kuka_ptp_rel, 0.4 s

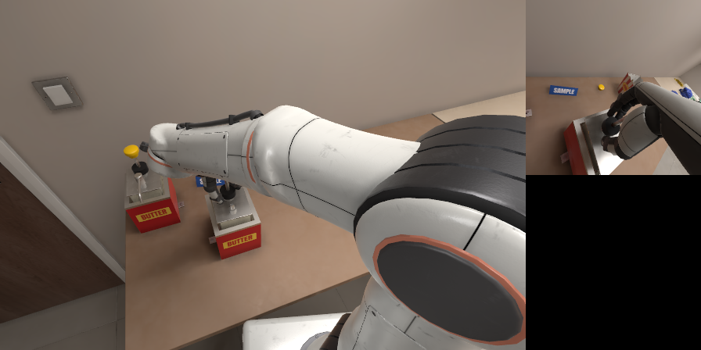R joints -42 0 120 -62 70 80, 488 218 1007, -1 -1 -100, 82 -58 0, 46, tips 21 33 176, 34 100 179, 8 100 178, -13 59 86, -31 57 78. Torso joints 498. Base. Head -4 47. Camera 20 152 1565, 68 -5 -73, -7 -100 0

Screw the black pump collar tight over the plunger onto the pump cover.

PTP_REL {A1 6.33, A2 -7.72, A3 7.88, A4 10.13, A5 -23.97, A6 -22.05}
GRIP(35.9)
SET_thumb({thumb_x 0.7, thumb_y 5.8, thumb_z 0.0})
SET_index({index_x 0.1, index_y -5.7, index_z -0.4})
SET_middle({middle_x 0.6, middle_y -2.6, middle_z 0.1})
SET_ring({ring_x -0.8, ring_y -0.7, ring_z 6.4})
SET_little({little_x 0.4, little_y -0.7, little_z 3.8})
